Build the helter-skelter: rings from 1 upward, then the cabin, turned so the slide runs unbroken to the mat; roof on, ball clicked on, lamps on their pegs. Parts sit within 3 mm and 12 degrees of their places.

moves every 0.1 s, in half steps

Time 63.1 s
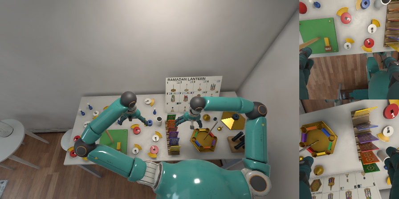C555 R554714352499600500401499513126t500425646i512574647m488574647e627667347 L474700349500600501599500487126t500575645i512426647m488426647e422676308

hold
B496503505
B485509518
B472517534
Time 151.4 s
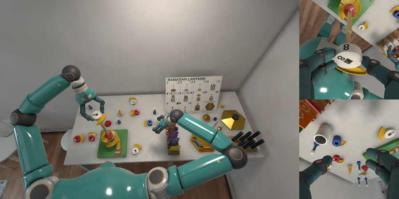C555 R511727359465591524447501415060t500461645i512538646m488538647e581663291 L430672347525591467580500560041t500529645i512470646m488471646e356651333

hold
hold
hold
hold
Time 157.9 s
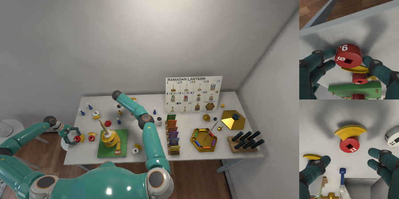C555 R467762410542590508481500598067t500457645i512542646m488542647e491698349 L362774355540591486534500594048t500532645i512467646m488468647e315689299

Lt500496500i500504500m500505500
Lt500496500m500505500
Lt500501500i500504500m500500499
Lm500499500
Li500504500
Li500500501
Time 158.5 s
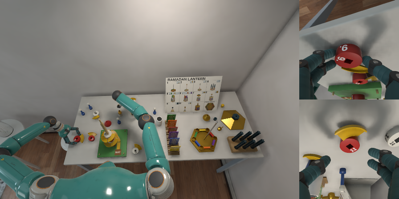C555 R467762410542590508481500598067t500457645i512542646m488542647e491698349 L362774355540591486534500594046t500532645i512468646m488469647e315689299

Lt500491499i500506500m500507499
Lt500483496i500512498m500513497
Lt500478493i500517496m500518495
Li500518496
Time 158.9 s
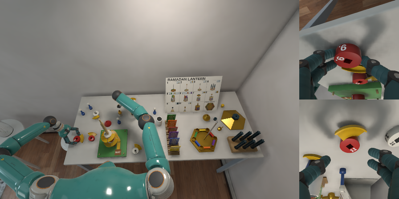C555 R467762410542590508481500598067t500457645i512542646m488542647e491698349 L362774355540591486534500594041t500528645i512469646m488470646e315689299

Lt500480493i500519495m500519495
Lt500480494
hold
hold
L500466502
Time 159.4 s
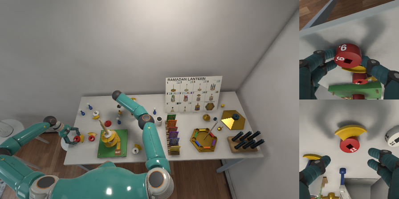C555 R467762410542590508481500598067t500457645i512542646m488542647e491698349 L362774355540591486534500594041t500528645i512470646m488471646e315689299

L500428502e494458490
L504396501
L509382498500498500500
L521374497500490500500
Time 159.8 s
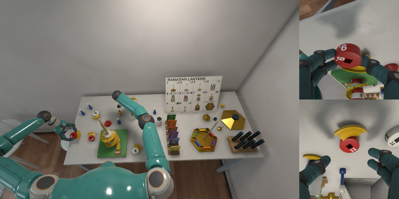C555 R468762410542590508481500598067t500457645i512542646m488542647e491699349 L363754355540591487533499594041t500528645i512470646m488471646e313679296

L539374493498480500500
L554376490498472500500
L564380491498470500500
L566380491500468500500
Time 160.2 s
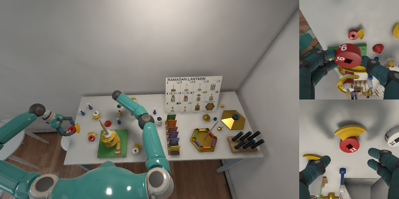C555 R467762410542590508481500598067t500457645i512542646m488542647e491699349 L373727354541591494515499599041t500528645i512470646m488471646e313669291

L566380491500466498500
L566380491499466498500e512464509
L568380490498466500500
L570380490500468500500
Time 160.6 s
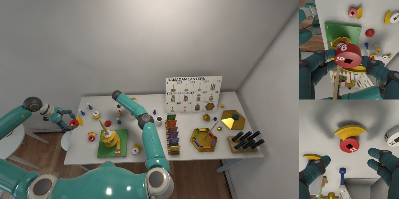C555 R467762410542590508481500598067t500457645i512542646m488542647e491698349 L387701352541591505489499599041t500528645i512470646m488471646e315662293

L572386490499468498500
L583394489499470498500
L597412488500472500500
L614440486500480500500e562454568
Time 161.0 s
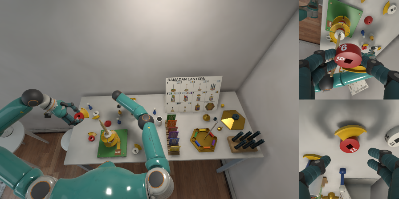C555 R467762410542590508481500598067t500457645i512542646m488542647e491698349 L405678350539591515468498595041t500528645i512470646m488471646e324654305

L621468484499486498500
L604490486
L576502491
L538506497
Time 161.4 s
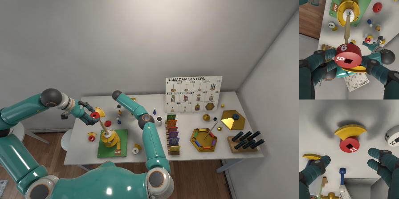C555 R468762410542590508481500598067t500457645i512542646m488542647e491698349 L427675347538591517462499592041t500528645i512470646m488471646e337648317

L513502499
hold
hold
L498514500500502502500
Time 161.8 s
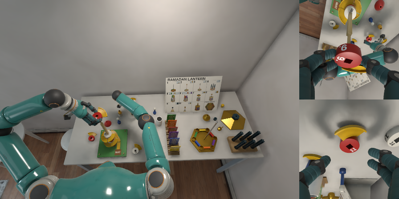C555 R467762410542590508481500598067t500457645i512542646m488542647e491698349 L429675346539591517462499592041t500528645i512470646m488471646e338648318

L498528500
L500538502
L500542502
L500550500
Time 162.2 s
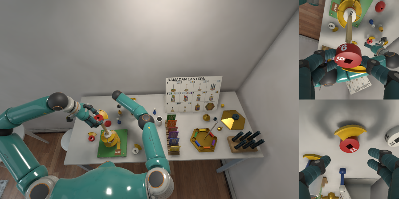C555 R467762410542590508481500598067t500457645i512542646m488542647e491698349 L429682347538591516463499593041t500528645i512470646m488471646e337651319

L498552500
L498554500
L500554500
L500562500
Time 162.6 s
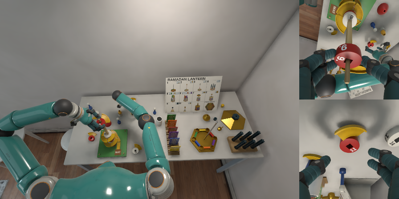C555 R468762410542591508481500598067t500457645i512542646m488542647e491698349 L429694346539591516463499593041t500528645i512470646m488471646e335655319

L498574500
L496588501e489530502
L498594501
L498596500
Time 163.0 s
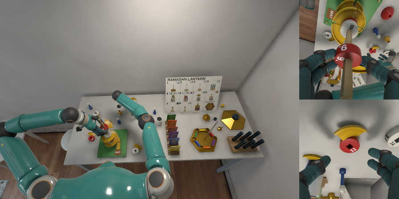C555 R468762410542591508481500598067t500457645i512542646m488542647e491699349 L429711346539591516464500593041t500528645i512470646m488471646e333662321

L498590500
L498572500
L498552500
L498528501
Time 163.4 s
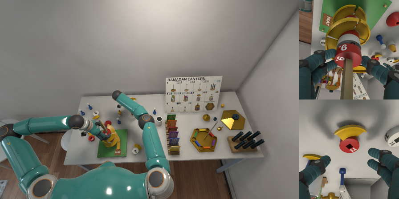C555 R467762410542591508481500598067t500457645i512542646m488542647e491699349 L429727346540591515464500593041t500528645i512470646m488471646e332670322

hold
hold
hold
R500468500500494500500t500503500i500498500m500498500 L498502500t500489497i500509498m500509498
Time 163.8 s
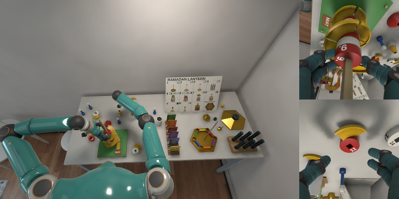C555 R468762410542590508481500598067t500457645i512542646m488542647e491698349 L429728346540591515464500593041t500528645i512470646m488471646e332671322

R502438500500484500500t500507500i500495500m500495500e534464512 L498502501t500501500i500501500m500501500
R504438501500460500500t500503500i500498500m500498500e561462512 Lt500502500i500499500m500499500
R507462498500436500500t500499500e580476509 L498500501t500503500i500497500m500498500
R509482498500424500500m500501500e587486504 L498498501t500503500i500496500m500497500
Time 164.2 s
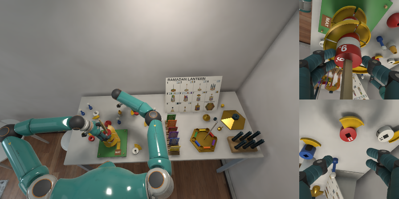C555 R468751410538590520454499589061t500461645i512539646m488539647e503692351 L429728346539591515464500593045t500531645i512468646m488469647e332671322

R509492498498422500500 L498492500t500509500i500492500m500492500
R509498498498422500500m500501500 L487466495t500510500i500491500m500489499
R508496500500422500500 L470438487502500500500i500494500m500492500
R509498498500422500500 L437436473
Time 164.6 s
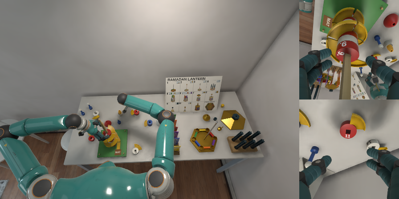C555 R469749410521590537413500549064t500459645i512539646m488540647e521690350 L426721345539591516463499593063t500540645i512460646m488460646e329667319

R511498498500422500500 L408452470500496500500e434464398
R510498500500420500500 L406490506498474500500
R508496502500420500500 L423528554498452500500
R510502502498422500500 L444552587498440500500
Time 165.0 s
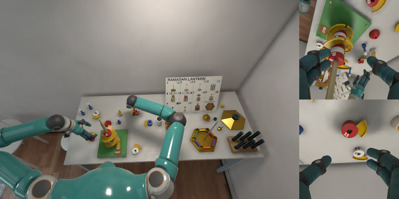C555 R471749410497590543400501492064t500459645i512539646m488540647e535689346 L407718347536591523447500585065t500541645i512460646m488459647e319664302

R511498505498422500500e545490482 L459556603500434500500
R511498505500420500500e537492484 L465558605502434500500
R509496504500420500500 L467558605502434500500
R510498502500420500500 L467558605502432500500
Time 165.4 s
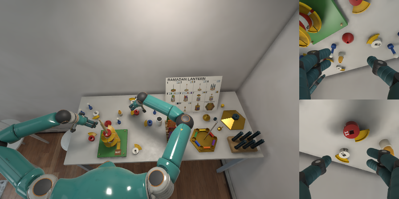C555 R473748411474591534422501438064t500459645i512539646m488540647e543688342 L399730369522591536414500551065t500541645i512460646m488459647e322670310

R507500504500420500500 L469558606500432500500e543532562
R507500504500420500500 L468558608502434500500
R505502505500420500500 L471560606501436502500
R501526504500424500500 L473578596501444502500
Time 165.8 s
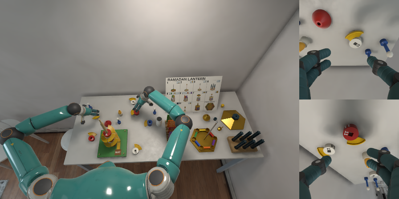C555 R474748411460591513469500405064t500459645i512539646m488540647e541692343 L392743392502591542400500504065t500541645i512460646m488459647e331678323

R495552503502434500500 L478590583502454500500
R492564500502458500500 L485588556502470500500
R490558500500482500500 L493570531e526534519
R494534501500494498500 L499538512
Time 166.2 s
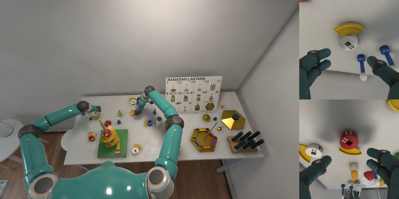C555 R472760411457590499502500400064t500459645i512539646m488540647e532699346 L388760405492591541402500482065t500541645i512460646m488459647e340689330

R498512500 L501512502502500500500
hold
hold
L500502500
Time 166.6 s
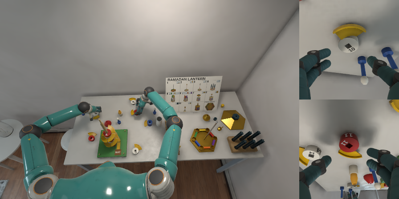C555 R472762411458591499502500400064t500459645i512539646m488540647e531700346 L388762405492590542402500481065t500541645i512460646m488459647e341689330

hold
L500510502500502500500t500495500i500505500m500505500
L498528508500506500500
L498542508500508500500m500505500
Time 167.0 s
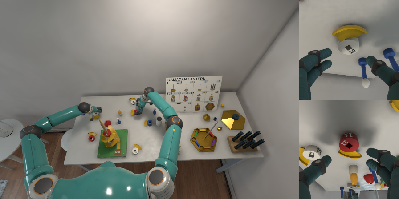C555 R472762411458591499502500400064t500459645i512539646m488540647e531700346 L388765406493590542401500484059t500538645i512462646m488461647e341691330

L499540506t500495500i500505500m500505500
L499534504500502500500t500495500i500505500m500505500
L501526502m500505500
L500518500t500495500i500505500m500505500
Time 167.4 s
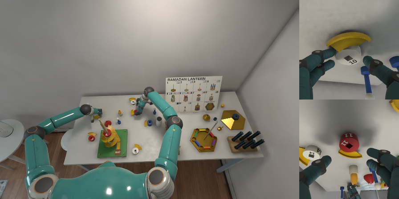C555 R472762411458591499502500400064t500459645i512539646m488540647e531700346 L388772407494591542401500486049t500533645i512467646m488467647e343695331

Lt500496500i500504500m500505500
Lt500496500i500504500m500505500
Lt500496500i500504500m500505500
Lt500499500i500500501m500501500
Lt500492498i500506499m500506498
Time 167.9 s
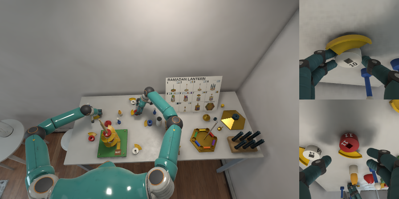C555 R472762411458591499502500400064t500459645i512539646m488540647e531700346 L388773407494590542401500486043t500530645i512470646m488471647e343696331

Lt500483495i500512497m500512496
Lt500478492i500517495m500517495
Lt500479493i500516496
Lt500479493i500517496m500517496
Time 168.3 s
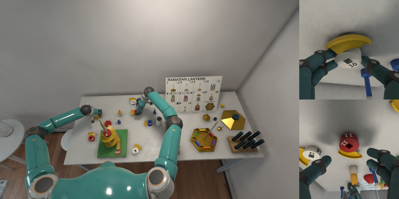C555 R472762411458591499502500400064t500459645i512539646m488540647e531700346 L388773407494591542401500486039t500528645i512471646m488472646e343696331

hold
L500484500
L500452500
L500416500500502500500
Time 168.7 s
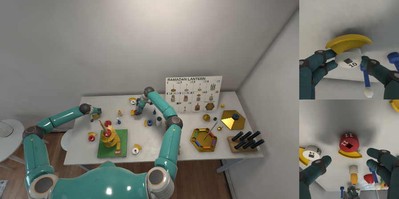C555 R472762411458591499502500400064t500459645i512539646m488540647e531700346 L388767407494590542401500486039t500528645i512471646m488472646e342693331

L500394498500504500500e485440494
L506386491500516500500e479434487
R500502500 L513388480500536500500e471438477
L518400469500554500500
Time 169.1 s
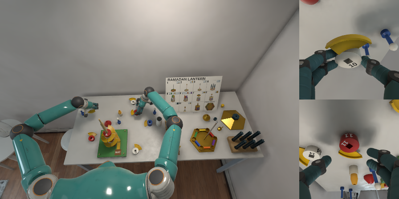C555 R472762411458591499502500400064t500459645i512539646m488540647e531700346 L390743404502590543400500505039t500528645i512471646m488472646e337681327

R500500500 L523410464500566500500
L526418461498572500500
L528420461498574500500
L528420461500574500500
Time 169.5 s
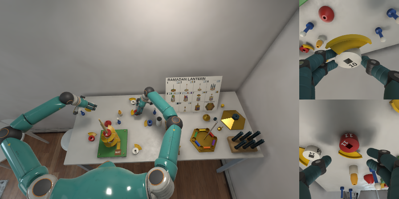C555 R472762411458591499502500400064t500459645i512539646m488540647e531700346 L396725395523590536416499554039t500528645i512471646m488472646e330673321

L528422461500574500500
L526422461500574500500
L528422461498574500500
L528422461498574500500e518476512
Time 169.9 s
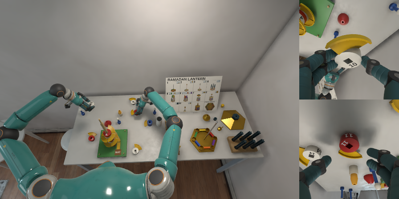C555 R472762411458591499502500400064t500459645i512539646m488540647e531700346 L401708386538591519456499590039t500528645i512471646m488472646e330669319

L530422462500574500500
L529420464500574500500
L529422464500574500500
L530422462500574500500
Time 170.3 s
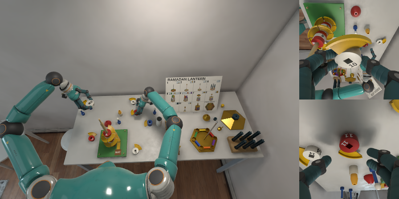C555 R472762411458591499502500400064t500459645i512539646m488540647e531700346 L408691378542591497509499600039t500528645i512471646m488472646e337664325

L530424460500574500500
L538428452500572500500
L550434436500566500500e549458518
L560452422500552502500e534456504
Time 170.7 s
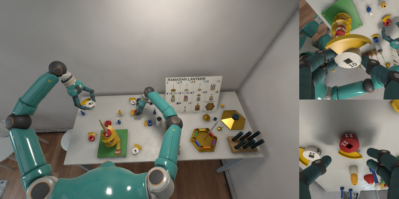C555 R472762411458591499502500400064t500459645i512539646m488540647e531700346 L417676366535591477556499583039t500528645i512471646m488472646e348657330

L567474409500536502500e520472501
L562492412500520500500
L549504432500508500500
L531506456
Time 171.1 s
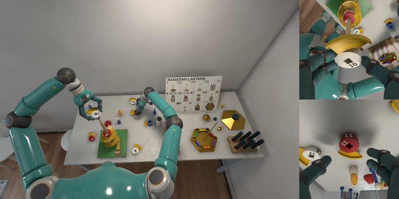C555 R472762411458591499502500400064t500459645i512539646m488540647e531700346 L428675349530591473567499574039t500528645i512471646m488472646e351653331

hold
L503500497
hold
hold
R494518499500506500500t500505500i500495500m500495500 L500512500500500502500
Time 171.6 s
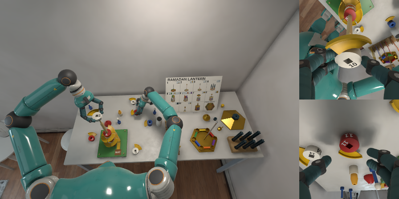C555 R472762411458591499502500400064t500459645i512539646m488540647e531700346 L429675347531591473567500574039t500528645i512471646m488472646e351653331

R490538500500512500500e499512496 L500524500501500504500
R490544500500512500500t500505500m500495500e497516497 L500534502
R494538501t500505500i500495500m500495500e495516497 L500538502501500502500
R498532500500502500500t500505500i500496500m500495500e495516497 L500546500
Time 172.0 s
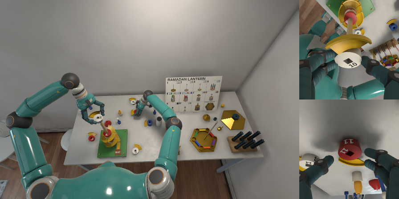C555 R470770411458591502495500400054t500464645i512535646m488535647e530703345 L429682347529592474567501574039t500528645i512471646m488472646e350655331

R500524500t500505500i500495500m500495500e495512497 L500550500
R502512500t500505500i500496500m500495500 L500552500
R500504500t500505500i500496500m500495500 L500552500
Rt500505500i500496500m500495500 L500554500
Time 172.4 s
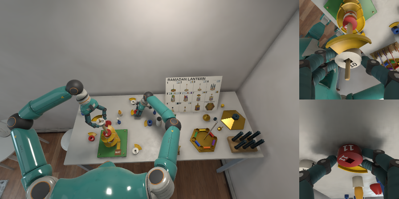C555 R471773411458591502495500400043t500470645i512530646m488529647e529705345 L429693347529592474567500574039t500528645i512471646m488472646e348660331

Rt500502500i500496500m500495500 L500560502
Rt500499500i500496500m500500499 L498574501
Rt500505499i500498500m500497499 L497586503
Rt500514496i500492498m500491497 L500588502
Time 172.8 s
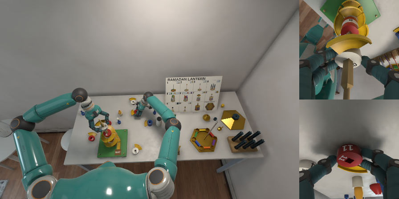C555 R471773411458591502495500400042t500470646i512529646m488528646e529705345 L429708347529592473567500574039t500528645i512471646m488472646e345668332

Rt500522493i500486497m500484496 L500584502
Rt500522492i500484495m500482495 L498568501e492526498
Ri500483496 L498546501
Rm500482495 L498524501
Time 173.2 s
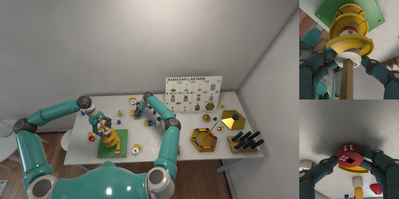C555 R471773411458591502495500400038t500473645i512528646m488528646e529705345 L429722347529592473567500574039t500528645i512471646m488472646e344674332

Rt500515496i500488498m500487497
Rm500486497
Rt500514496m500487497
R500496500t500518494i500486496m500485496 Lt500484496i500513497m500513497
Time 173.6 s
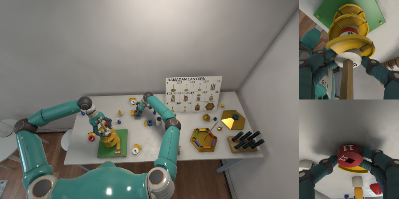C555 R471773411458591502495500400038t500473645i512528646m488527646e529705345 L429723346529592473567500574039t500528645i512471646m488472646e344675332

R500470500t500521493i500485496m500483496 L498502501t500495499i500505499m500504499
R498436501t500519494i500486496m500485496 Lt500501500i500499500m500499500
R498406500t500515495i500489497m500488497 Lt500502500i500498500m500498500
R497390495500498502500 Lt500503500i500497500m500497500
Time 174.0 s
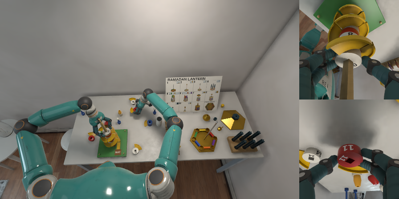C555 R470761411458591503495501400038t500473645i512528646m488527646e532699345 L429723347529592474567500574043t500530645i512470646m488470647e344675332

R489382485500490502500e518440504 L500498502t500504500i500496500m500496500
R480384471500482500500e511438505 L499492504t500506500i500495500m500494500
R471386456500476500500t500516495i500488497m500487497e505444503 L489464510
R465388447500472500500e500448502 L475438521m500497500
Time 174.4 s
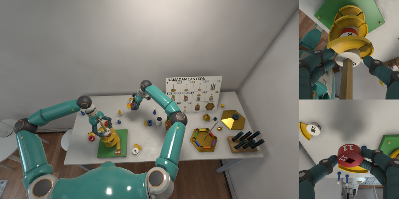C555 R466736405458591498506501400038t500473645i512528646m488527646e535687346 L428721348529592473567500574053t500535645i512466646m488465647e343674332

R464390442498468500500e491450502 L446434545
R463394442498468500500t500515495i500489497m500488497e482452506 L420446553500496500500
R460394443498468500500t500517495i500487497m500486497e476450507 L404468508499480498500
R460394443500468500500t500519494i500486496m500484496e470448507 L402486446499464498500
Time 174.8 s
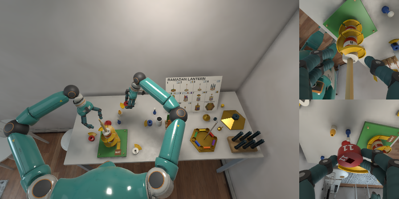C555 R458713393459591488529501404038t500473645i512528646m488527646e532676347 L413709355531592475562500578055t500537645i512465646m488464647e335669325

R461392439500468500500t500521492i500484495m500483495e466448504 L410496402500456498500
R461390439500468500500t500516495i500488497m500487497e458448504 L428498390500456498500
R461396439498468500500t500515496i500489498m500488497e452446503 L447502405499464498500
R460402437498468500500e451448501 L461502431497474497500
